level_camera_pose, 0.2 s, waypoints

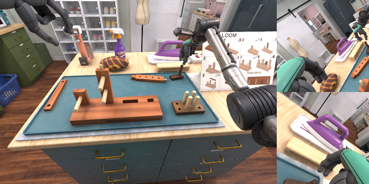R 249 294 619, 0 100 4, 6 -4 100, 31, tips 15 24 124, 24 70 126, 6 70 125, -10 40 66, -21 39 59. L -214 98 361, 22 91 36, -46 42 -78, 37, tips 15 -21 124, 23 -72 126, 7 -73 125, -10 -40 66, -21 -39 60. Base. Head -4 33. Camera 418, 1 65 76, 100 -1 0
R562574405500600504506496600031t500500500i500500500m500500500r500500500l500500500 L446524340522591536454542422037t500500500i500500500m500500500r500500500l500500500 B500500500 E500500

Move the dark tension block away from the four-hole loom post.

R562573405500600504506496600031i500501500l500500499 Li499500500m500500501
